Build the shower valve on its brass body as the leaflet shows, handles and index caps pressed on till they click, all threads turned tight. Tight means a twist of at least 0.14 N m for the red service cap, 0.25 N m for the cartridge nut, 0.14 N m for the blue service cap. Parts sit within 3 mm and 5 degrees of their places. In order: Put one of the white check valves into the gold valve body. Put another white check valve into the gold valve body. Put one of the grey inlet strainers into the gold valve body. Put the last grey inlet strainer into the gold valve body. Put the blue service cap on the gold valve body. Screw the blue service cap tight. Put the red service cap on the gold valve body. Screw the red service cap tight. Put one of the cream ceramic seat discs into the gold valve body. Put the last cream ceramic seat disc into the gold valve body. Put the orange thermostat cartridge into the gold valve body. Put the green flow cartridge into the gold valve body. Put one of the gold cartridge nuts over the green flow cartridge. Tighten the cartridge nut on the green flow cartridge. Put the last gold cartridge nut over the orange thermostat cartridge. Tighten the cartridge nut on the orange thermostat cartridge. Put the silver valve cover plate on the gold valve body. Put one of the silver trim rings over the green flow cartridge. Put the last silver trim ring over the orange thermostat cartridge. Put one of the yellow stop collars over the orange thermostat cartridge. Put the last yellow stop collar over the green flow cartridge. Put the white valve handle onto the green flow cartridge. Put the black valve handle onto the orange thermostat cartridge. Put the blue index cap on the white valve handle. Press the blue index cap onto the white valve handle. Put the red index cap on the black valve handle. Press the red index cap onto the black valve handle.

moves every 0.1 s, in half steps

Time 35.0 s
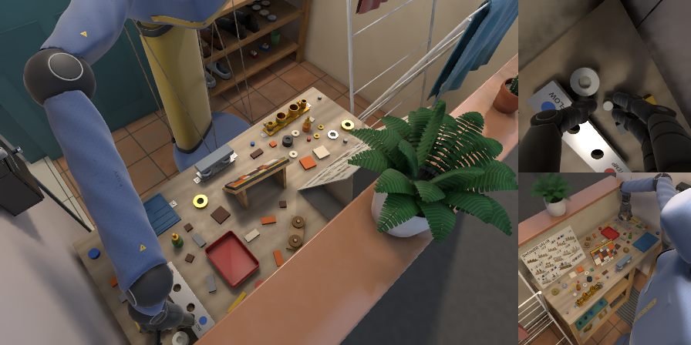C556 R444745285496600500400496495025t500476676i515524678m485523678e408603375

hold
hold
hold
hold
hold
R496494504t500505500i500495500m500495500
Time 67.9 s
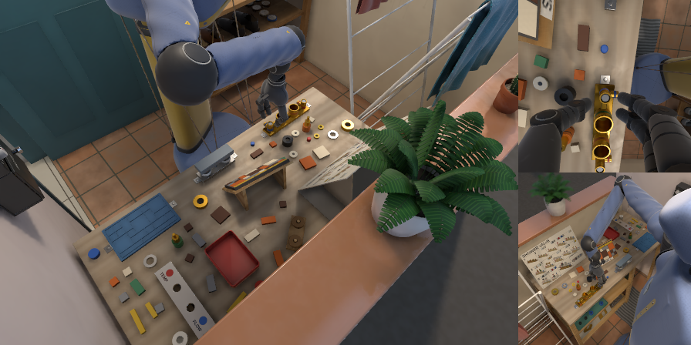C556 R517729467497600504433495574057t500459682i515538683m485539683e468602378

Rt500449494i500552495m500547495
Rt500471493i500535493m500532493
Rt500487496i500516496
Rm500508498
hold
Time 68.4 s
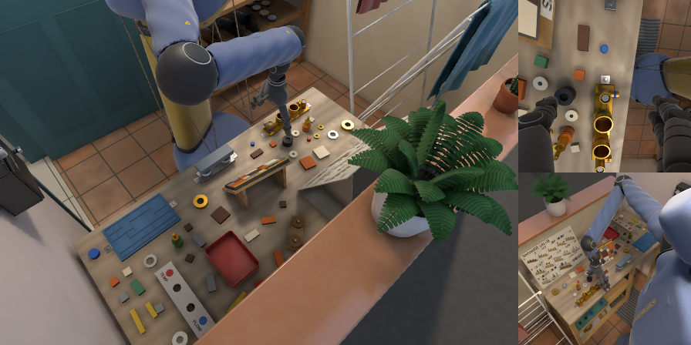C556 R517729467497600504433495574152t500408677i515590678m485589678e468602378

R494496498498498500500t500508500i500491500m500492500
R483496489498498502500t500513500i500488500m500487500
R466498474498500504500i500489500m500488500
R447498455496500504500t500509499i500490499m500489499
R434498444496500506500t500507500i500489500m500489500e417488483
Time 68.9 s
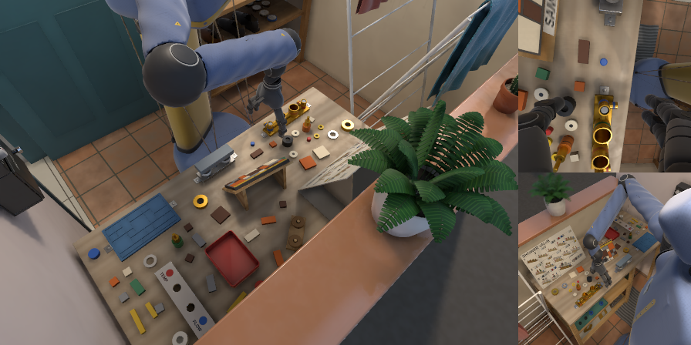C556 R511729461494600502433494574132t500421677i515576678m485575678e460602376

R430498440496500506500t500507500i500489500m500489500e409484484
R434498442494498506500t500506500i500488500m500488500
R432498440494498506500t500507500i500489500m500488500
R434498440494500506500t500507500i500489500m500488500
R432498440495500508500t500508500i500488500m500488500
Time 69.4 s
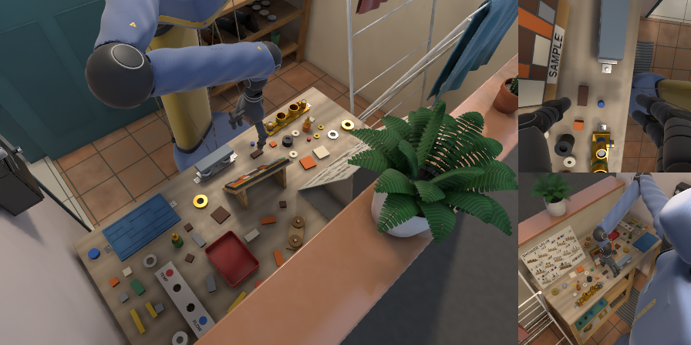C556 R493729444489599499432493573104t500432677i515559678m485557678e436599373

R432498438495500508500t500509500i500488500m500488498
R434500440494500506500t500509500i500488496m500488493
R432500440494500506500t500510499i500488489m500488487e410490506
R432498440494498506500t500509499i500487483m500487484
R432496440494498506500t500509499i500489486m500490489
